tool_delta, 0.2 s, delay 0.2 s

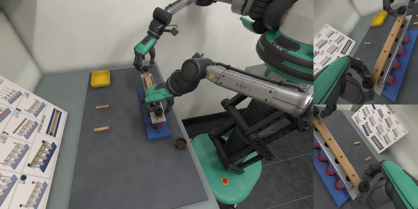R -52 392 633, 0 100 1, -80 0 -60, 37, tips 15 21 124, 23 73 125, 6 73 125, -10 41 64, -21 39 59. L 5 390 361, 0 100 0, 92 0 -40, 37, tips 15 -21 124, 24 -73 125, 6 -72 125, -10 -40 65, -21 -39 58. Base. Camera 551, 0 71 70, 100 0 0

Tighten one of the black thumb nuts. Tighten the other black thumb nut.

R499502500499500415501t500500500i500499500m500500500r500499502l500500500 L499500500500500414501t501500500i500500500m500500500r500500501l500500501 B500500500
